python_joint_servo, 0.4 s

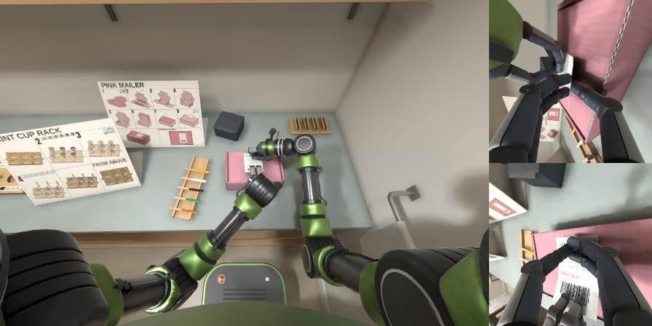R joints -2 9 96 69 -81 91, 584 -40 92, 32 49 -81, 4 -86 -50, 0, tips 0 -4 144, 12 4 146, -12 3 144. L joints -46 1 111 -15 -99 45, 499 -42 98, 87 5 -50, -50 -2 -87, 0, tips 0 7 144, 12 -6 146, -12 -7 146. Torso joints 629. Base. Head 0 58. Camera 101 -1 800, 53 0 -85, 0 -100 0
right.servo_j([-0.027, 0.152, 1.682, 1.205, -1.413, 1.586])
right.gripper.move(0.000)
right.move_thumb(0.000, -0.004, 0.144)
right.move_index(0.012, 0.004, 0.146)
right.move_middle(-0.012, 0.003, 0.144)
left.servo_j([-0.808, 0.015, 1.945, -0.269, -1.720, 0.786])
left.gripper.move(0.000)
left.move_thumb(0.000, 0.007, 0.144)
left.move_index(0.012, -0.006, 0.146)
left.move_middle(-0.012, -0.007, 0.146)
torso.move(0.629)
base.move(0.000, 0.000, 0.000)
head.move(-0.001, 1.011)

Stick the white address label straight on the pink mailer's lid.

right.servo_j([-0.029, 0.150, 1.675, 1.206, -1.409, 1.581])
right.move_thumb(0.000, -0.003, 0.143)
right.move_index(0.012, 0.001, 0.145)
right.move_middle(-0.012, 0.006, 0.145)
left.servo_j([-0.801, 0.024, 1.956, -0.265, -1.737, 0.780])
left.gripper.move(0.003)
left.move_thumb(0.000, 0.011, 0.144)
left.move_index(0.012, -0.011, 0.146)
left.move_middle(-0.012, -0.011, 0.146)
base.move(0.000, 0.000, 0.001)
